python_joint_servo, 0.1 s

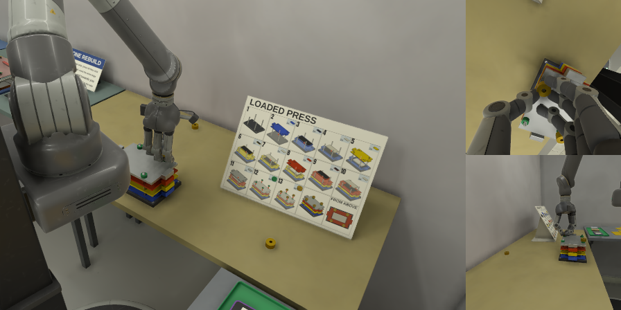R joints -70 45 -53 136 61 46 91, 388 142 115, -3 4 -100, -82 -58 0, 14, tips 0 -19 174, 30 10 178, 0 18 178, -30 -3 172. Torso joints 856. Base. Camera -145 -646 794, 60 55 -58, 71 -70 7
arm.servo_j([-1.229, 0.782, -0.932, 2.379, 1.063, 0.798, 1.590])
arm.gripper.move(0.014)
arm.move_thumb(0.000, -0.019, 0.174)
arm.move_index(0.030, 0.010, 0.178)
arm.move_middle(0.000, 0.018, 0.178)
arm.move_ring(-0.030, -0.003, 0.172)
torso.move(0.856)
base.move(0.000, 0.000, 0.000)

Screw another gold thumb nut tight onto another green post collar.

arm.servo_j([-1.268, 0.818, -0.979, 2.382, 1.103, 0.844, 1.829])
arm.gripper.move(0.001)
arm.move_thumb(0.000, 0.004, 0.163)
arm.move_index(0.030, -0.005, 0.171)
arm.move_middle(0.000, 0.001, 0.171)
arm.move_ring(-0.030, -0.003, 0.171)
